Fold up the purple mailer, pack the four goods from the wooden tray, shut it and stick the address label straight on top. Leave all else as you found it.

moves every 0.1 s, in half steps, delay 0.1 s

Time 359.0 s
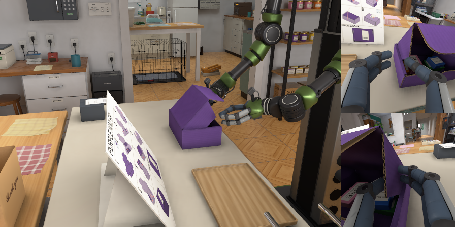C520 R517604569412505452453506588000t500493642i512507642m488510645e614538620 L547597510404528502501498600028t500523645i512479646m488478646e665535524

L490360490410550480500t500505500i500495500m500495500
Ri500480489m500494499 L500376528405556473500t500508500i500491500m500492500
L502398562405558470500t500504500i500495500m500496500
L488426593405558467500t500508500i500491500m500492500
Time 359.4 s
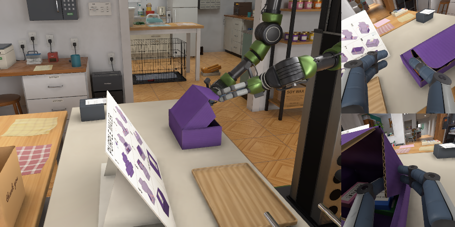C520 R517604569412505452453506588000t500493642i512507642m488510645e614538620 L545576509409540513530541586044t500531645i512471646m488470647e666534525

L468446613407556468500t500504500i500495500m500495500
L453474628418550474500t500509500i500492500m500491500
L447496637435544480500t500504500i500496500m500496500
L448516635460536486500t500508500i500492500m500492500
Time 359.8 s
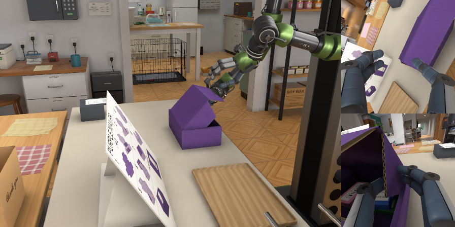C520 R517604569412505453453506588000t500492643i512507642m488510646e614538620 L542567526423563513562567542058t500538645i512463646m488463647e658537514

Ri500479488 L455528623479530490500t500504500i500496500m500496500
L470538592493520493500t500504500i500496500m500496500
L481546561499512493500t500498500i500501500m500501500
L488554531503506489500t500498500i500502500
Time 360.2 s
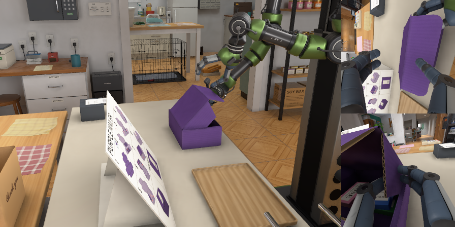C520 R517604569412505452453506588000t500492643i512506642m488509646e614538620 L534571546430570514571568518071t500544645i512457646m488457647e642538514

L493556513506504483500t500495500i500505500m500505500
L490556501507502479500t500495500i500505500m500505500
L487552499507500476500t500495500i500505500m500505500
L484546496506500472500t500495500i500505500m500505500
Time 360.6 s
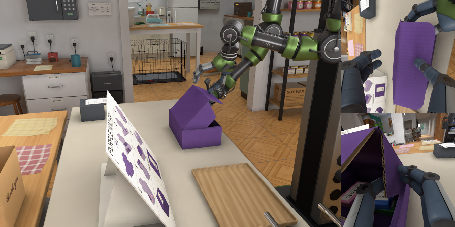C520 R517604569412505453453506588000t500492643i512506642m488509646e614538620 L532581550437575517577561517063t500540645i512460646m488460647e637537516

L487540496506500475500t500495500i500505500m500505500
L487530496501500490500t500495500i500505500m500505500
L490522496499500507500t500495500i500505500m500505500
L492518497494500523500t500496500i500505500m500505500
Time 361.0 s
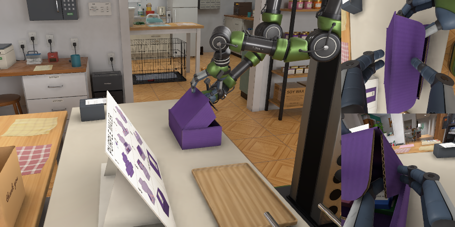C520 R517604569412505453453506588000t500492643i512506642m488509646e614538620 L530588549447582520585550519051t500534645i512466646m488466647e629536517

L492514497493500530500i500505500m500505500
L489514497494500525500t500497500i500502499m500503499
Lt500489498i500508498m500508498
Rt500515493 L492506500t500482496i500513497m500514497
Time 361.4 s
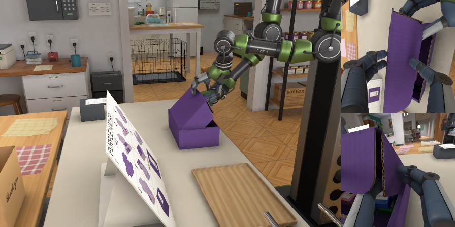C520 R516604569412504453453504588000t500492643i512506643m488509646e613537620 L529589549438577518579560517043t500530644i512471646m488470647e633537517

Lt500482495m500515496
Lt500482495i500513497
Lt500483496
L493502499501502496500t500486497i500511498m500512497
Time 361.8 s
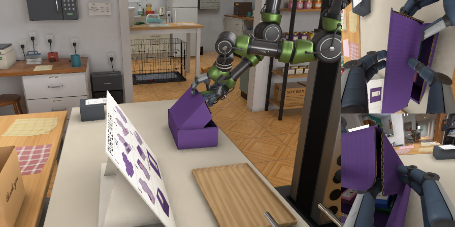C520 R516604569412503453453504588000t500492643i512506643m488509646e613537620 L528590549436575517577561517040t500528644i512472646m488471646e634537516

R504498499499500499500 L492502497503504486500t500494500i500505499m500506499
R503498497500500500500 L489500494504506479500t500503502i500499501m500500501
R503500497m500496499 L490500493504508476500t500505502i500496501m500498501
R501500499t500507497i500490495m500498500 L492498494504506482500t500506502m500497501
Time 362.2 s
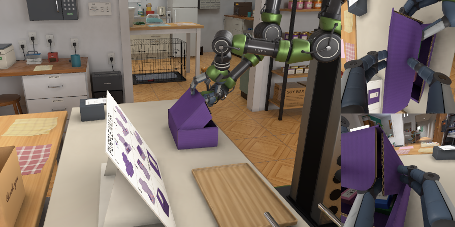C520 R516604569412503453453503588000t500492644i512506643m488509646e612537620 L528589549444580520583554516040t500528644i512472646m488471646e628536517

Rt500499500i500500501m500501500 L496498496503504489500m500498500
Rt500498500i500502500m500502500 Lt500503501m500499500
Rt500497500i500503500m500503500
Rt500497500i500504500m500504500
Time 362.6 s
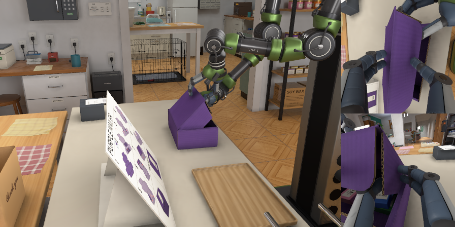C520 R516604569412503453453503588002t500490644i512508644m488510646e613537620 L527589548450584523587548515047t500533646i512469647m488469647e625536517

Rt500490500i500511501m500510500
Rt500486501i500513502m500510500
Rt500487501i500510502m500509500 Lt500499500
Rt500490501i500506502
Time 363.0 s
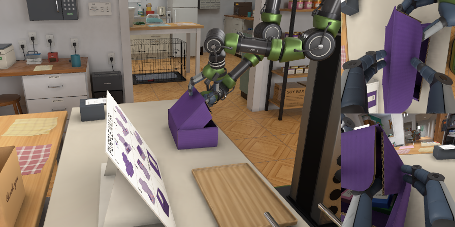C520 R516604569412503453453504588018t500482644i512516644m488518646e613537620 L527589548450584523587548515048t500534646i512469647m488469647e624535517

Rt500493501
R506504503i500502501 Lt500498500
R511510506t500498501 Lt500498499
R528512509500500497500t500502500
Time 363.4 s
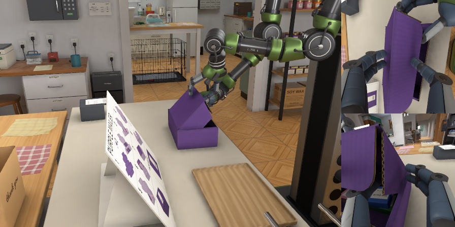C520 R516604569412503453453504588034t500471645i512522646m488523646e613537620 L527589548450584523587548515048t500534646i512469647m488469647e625535517

R552508513500500492500t500504500 Lt500498499
R578502516503500483500t500504500 L500502500500500503500t500498500
R593498520504500473500t500501500 L501502499499500504500t500499500i500501500m500501500
R590490534506500469500t500501499i500499500 L501502499499500510500t500498500i500502500m500503500
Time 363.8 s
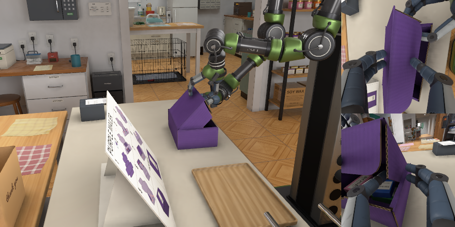C520 R523606571412507453453505588032t500474646i512523646m488523646e620538621 L527589548450584523587548515047t500533645i512469647m488469647e625536517

R572484553506500469500t500507498i500495499m500495499 L499504499497500514500t500495499i500505499m500505499
R543474581506500472500t500505500i500497500m500497500 L496506499496500521500i500504499
R515464609504502473500i500497501m500496501 L496508499494500525500t500494499i500504499m500504499
R501468603503502480500t500500501i500500501m500500501 L496506499496500524500m500504500
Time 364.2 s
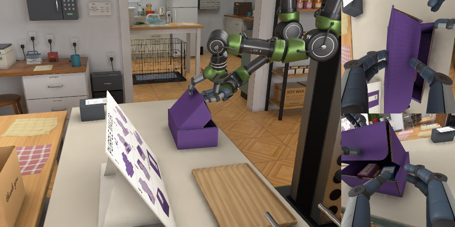C520 R536604578415524453454511588024t500479644i512520646m488520646e639536622 L526590548444580522583554514042t500531645i512472646m488471646e627536517

R498480569t500509497i500493498m500493498 Li500503500m500504500
R500492534t500501500i500498500m500499500 Lt500496500i500503500
R500496511500500497500t500507498i500494498m500495498 Li500503500m500504499
Rt500497502i500502501m500502501 Lt500496500i500503500
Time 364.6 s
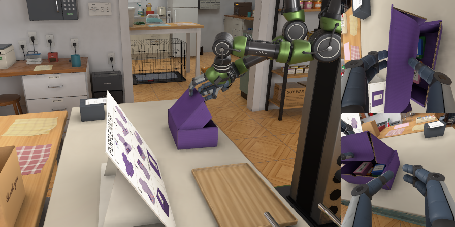C520 R536601592417532454456513589016t500483644i512516646m488517646e642535616 L526590548436575520577562513038t500529645i512474646m488473646e632537517

Lt500495499
Lt500496500
R494496508506502503500 L504504499499500504500t500498500i500501500m500502500
R467482541525506514500t500499500i500501500 L516518496497500520500t500499500m500501500
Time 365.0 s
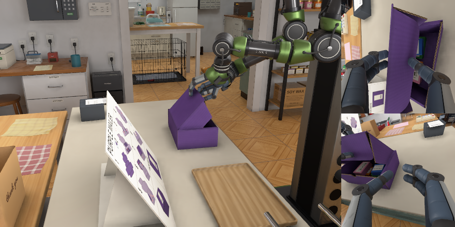C520 R536601592417533454456514589019t500481646i512517646m488518646e642535616 L525590548436574520577562513037t500528645i512474646m488474646e632537516

R439468577548510523500 L528532492494502534500t500501500i500501500m500501500
R419456606563512530500 L534540489494502540500i500501500m500501500
R410452617569514533500 L534540486493500538500i500500499m500500499
R407450620572514533500 L530538487496500533500i500501500m500501500
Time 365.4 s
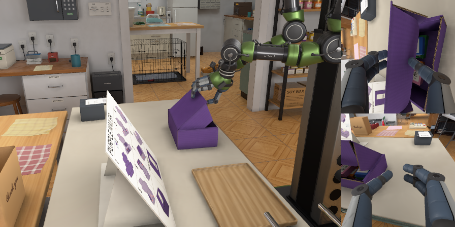C520 R528597602412532464459491591021t500480646i512518646m488518646e641535614 L528594547427565519568573511039t500529645i512473647m488473647e641538515

R404450622572514530500 L526536486496500527500m500501500
R404450622573512529500 L523534486496500521500m500502500
R404452622573510526500 L520528489497498511500t500503500i500499499m500499499
R404452622573510523500 L520516500497494480500
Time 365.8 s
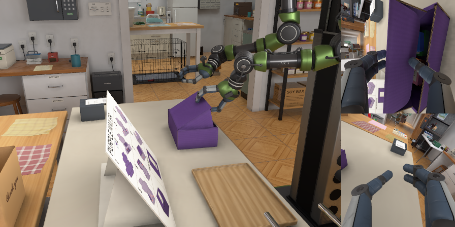C520 R512589623405527483471449581021t500480646i512518646m488518646e635536615 L532600545417553518555583509042t500530645i512471647m488471647e650538512

R406452621571510520500 L518504513497488452500t500506500i500496499m500497499
R404450622568508517500 L515494518499488436500t500506499i500495499m500496499
R404452622565508515500 L513494518500490435500t500508500i500494500m500495500
R403450624559508512500 L510496513503494443500t500505500i500493500m500495500
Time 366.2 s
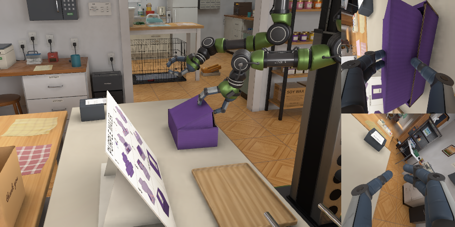C520 R496581643402518496483418555021t500480646i512518646m488518646e624538619 L535602546427567513569572511052t500535645i512467646m488465646e645538514

R404450622557508509500 L507498507503498452500t500505501i500492500m500494500
R406450624555508507500 L506504503504500459500i500493500m500495500
R406452621554506506500 L504510501504500462500t500504500i500492500m500495500
R403460615548506503500 L501518499504500467500i500494500
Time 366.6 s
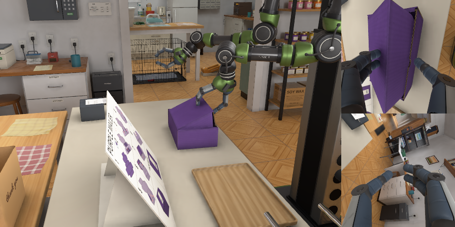C520 R480573664401512505490404525021t500480646i512518646m488518646e610537627 L536602547449585512586550514068t500541646i512458646m488456646e633537517

R398474601541504499500 L501520499506500475500t500503500i500498501
R388508574524500490500 L501524499504500482500i500501500m500501501
R389534547507496482500 L501526499503500489500i500503500m500503501
R421534522500496483500 L501528499501500493500
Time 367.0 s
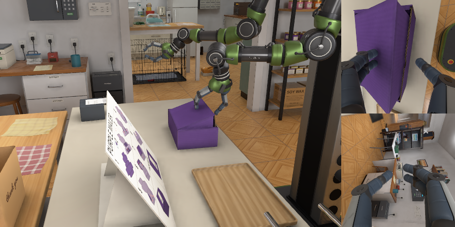C520 R463569681401510509490400501021t500480646i512518646m488518646e592532636 L537605547462591515592536515075t500545646i512453647m488451646e625536518

L501530499m500505501
L504528499m500505501
L504524499
L504516499m500505501
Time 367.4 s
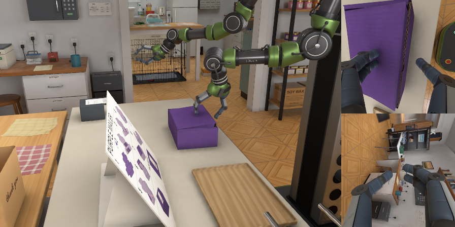C520 R452574684402517507483401501021t500480646i512518646m488518646e580526642 L536609548465592515593533515074t500545646i512455646m488453647e623535518

L504512499
Lm500506500
R500498497 L501504499m500506500
Lm500506500
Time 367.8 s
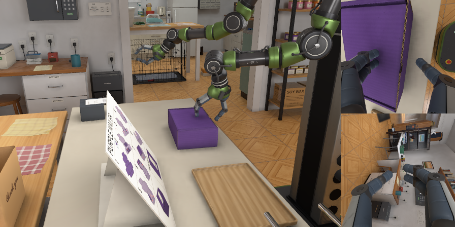C520 R453574684402517507483401501021t500480646i512518646m488518646e579526642 L537612547464592515593533515074t500545646i512455646m488454647e623535519

Lm500506500
Lm500506500
Lm500507500
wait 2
R503498497 Lm500507499
hold
R504496496 Lm500507499
hold
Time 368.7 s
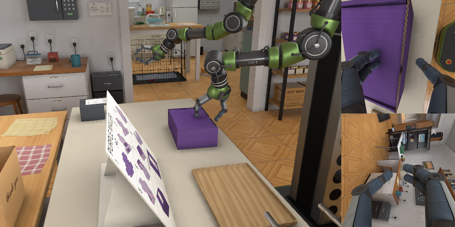C520 R452574684402517507483401501021t500480646i512518646m488518646e579526642 L537612547464592515593533515072t500545646i512455646m488456646e623535519

hold
Lm500505500
hold
L504480499m500504501
L507446499501502501500t500499500i500501501m500506501
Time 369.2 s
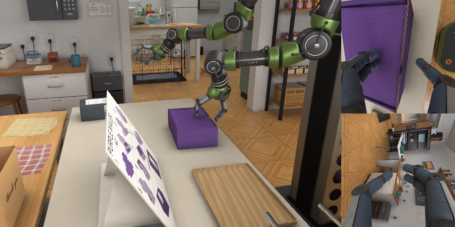C520 R453574684402517507483401501021t500480646i512518646m488518646e580526642 L537612547465592515593533515072t500545646i512455646m488457646e623535519

L499418499504516513500t500497499i500503500m500502500
L486410500508534528500t500491499i500508500m500505499
L470414501512556544500t500496500i500504500m500502500
L459420504514574557500t500495500i500505500m500502500
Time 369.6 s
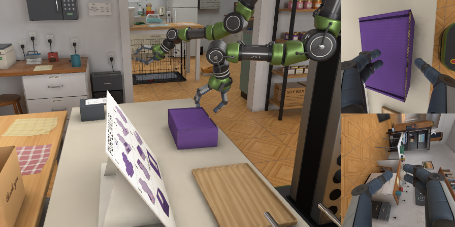C520 R453574684402517507483401501021t500480646i512518646m488518646e580526642 L535600548459588522591541506062t500540645i512460646m488463646e626536518

L449422505510586564500t500495500i500505500m500504500
R501498499 L446424505504592566500t500495500i500506500
L445426507497596565500t500495500m500505500
L445428507487596564500t500495500i500506500m500505500
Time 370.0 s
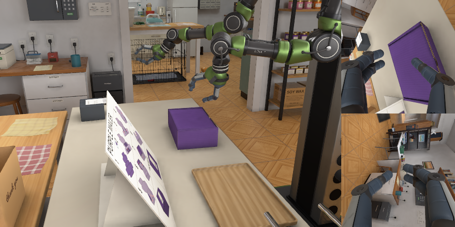C520 R453574684402517507483401501021t500480646i512518646m488518646e580526642 L527587549448570550565570470053t500535645i512465646m488466646e630537516

L445428507480596562500i500505500
L445428507473596561500t500495500i500506500m500505500
L446430508469596559500t500496500i500510500m500504500
L446430508461594558500t500495500i500506500m500505500
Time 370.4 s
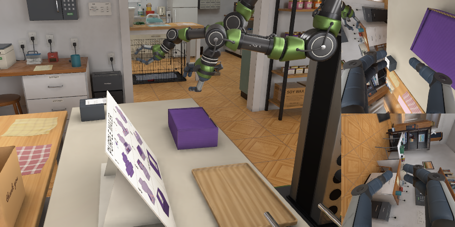C520 R452574684402517507483401501021t500480646i512518646m488518646e580526642 L517575552459560569512579439042t500530645i512471647m488471646e625536516

L448432510457592556500t500492500i500507500m500507500
L449432511452590556500t500493499i500504499m500505499
L449432511447588555500t500498500i500504500m500503500
L452432511443586553500t500496500i500505500m500505500
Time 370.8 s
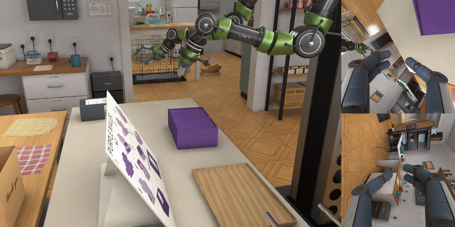C520 R452574684402517507483401501021t500480646i512518646m488518646e580526642 L508564554477567571455557432028t500522645i512478646m488478646e615533517

L452432511440584553500t500490501i500510501m500510501
L453434512437582553500i500504500m500510500
L462446510447566544500t500496500i500505500m500504500
L477466506467540527500t500499499m500501499
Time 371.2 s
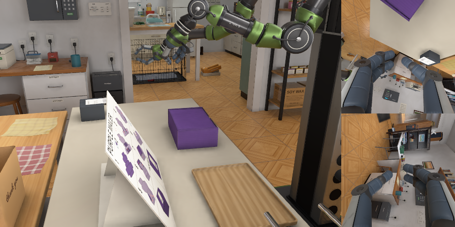C520 R452574684402517507483401501021t500480646i512518646m488518646e580526642 L500554555485583554414516451012t500514646i512485647m488486647e607530520

L492484500484518513500t500494497i500507498m500504498
Lt500498500i500503500m500503500
Lt500494498i500505498m500505499
Lt500488495i500509496m500509497
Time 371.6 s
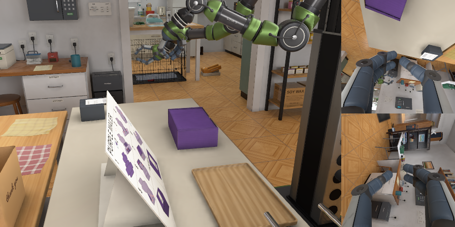C520 R452574684402517507483401501021t500480646i512518646m488518646e580526642 L498551556484587547408504461005t500511644i512489646m488489646e604528521

Lt500501501i500500501m500499501 B500500502
Lt500498500i500503500m500502500 B498501511
Lt500508504i500495503m500496503 B496502526
B493504542
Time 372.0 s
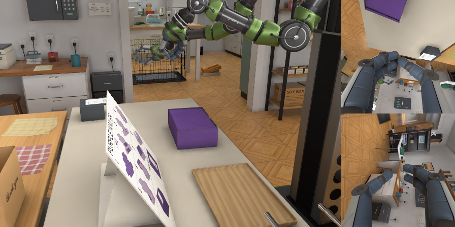C520 R450574679402517505483401501021t500480646i512518646m488518646e579526641 L499551552483587547409504459000t500508643i512493645m488491645e605528520

Li500496501m500497501 B491505555
B489506563
B489506565
B490506562
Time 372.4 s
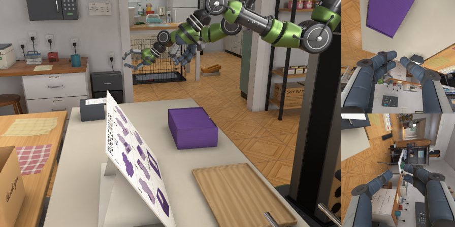C520 R440574641402517488483401498021t500480646i512518646m488518646e574527627 L510551524475587543417505444007t500512646i512489647m488489647e618528513

B491505554
B493503542
B496502526
hold
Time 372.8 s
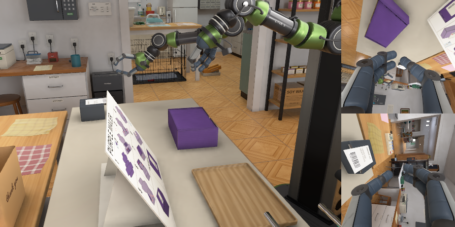C520 R436573608405517474484401495021t500480646i512518646m488518646e570526613 L522551503469587539426505432007t500512646i512489647m488489647e633528507

hold
hold
hold
hold
